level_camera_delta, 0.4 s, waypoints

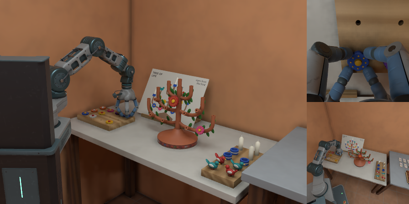R -144 664 1860, 0 100 0, -9 0 100, 35, tips 0 -27 157, 28 0 157, 0 28 157, -27 0 157. Base. Camera 712, 1 30 95, 100 -2 0

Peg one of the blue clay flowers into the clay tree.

R501467496500500500485t500511496i482500492m500482492r517500492 B500500500
